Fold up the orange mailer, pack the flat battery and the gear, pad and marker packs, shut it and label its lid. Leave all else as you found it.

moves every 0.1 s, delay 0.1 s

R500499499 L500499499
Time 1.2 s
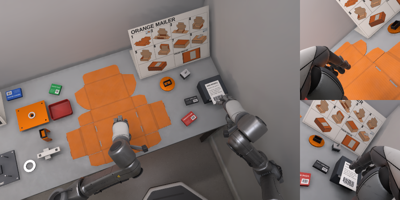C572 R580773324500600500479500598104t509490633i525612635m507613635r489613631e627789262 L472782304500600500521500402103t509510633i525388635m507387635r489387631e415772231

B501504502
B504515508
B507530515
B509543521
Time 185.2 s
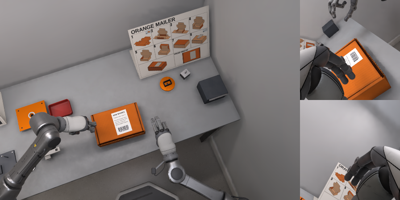C572 R505785315476557578483418555040t514523634i525579635m507579636r489543571e599790221 L422789308500600501404500471047t513481634i526418635m507417635r489456571e360756228

L486496497i500496500
hold
hold
hold
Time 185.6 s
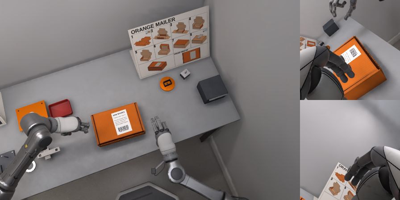C572 R505786315476557578483418555040t514523634i525579635m507579636r489543571e599790221 L416788307500600500404500471055t513485634i526414635m507413635r489456571e356753225

hold
hold
hold
hold
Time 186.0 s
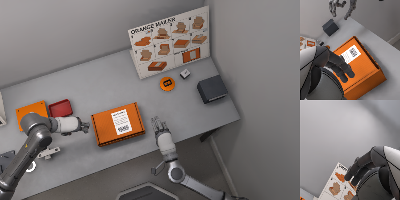C572 R505785315476557578483418555040t514523634i525579635m507579636r489543571e598790221 L416788307500600500404500471055t513485634i526414635m507413635r489456571e356753225

hold
hold
hold
hold
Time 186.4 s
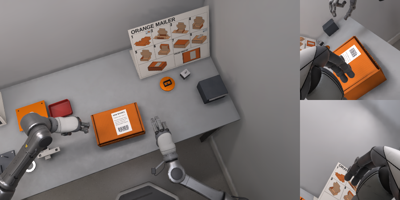C572 R505786315476557578483418555040t514523634i525579635m507579636r489543571e598790221 L416788307500600500404500471055t513485634i526414635m507413635r489456571e356753225

done
